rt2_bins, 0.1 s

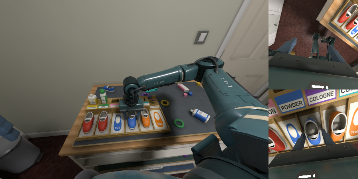R 393 -155 54, 3 -1 -100, -34 -94 0, 55. L 330 237 252, 0 0 -100, 0 -100 0, 110. Base. Camera 109 -37 461, 73 -35 -59, -43 -90 0

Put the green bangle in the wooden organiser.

0 128 128 134 128 128 128 127 128 128 128 128 128 128 0 128 128 128
